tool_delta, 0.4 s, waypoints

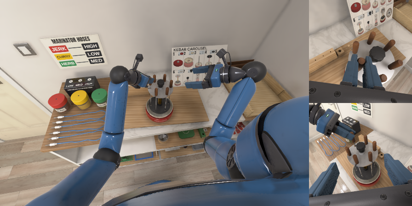R 171 432 455, -78 49 39, 45 0 89, 94. L -25 502 515, 47 66 59, 78 0 -63, 15. Base. Camera 1709, 0 81 59, 100 0 0

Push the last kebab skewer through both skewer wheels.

R500500500 L489500508500500500492 B500500500
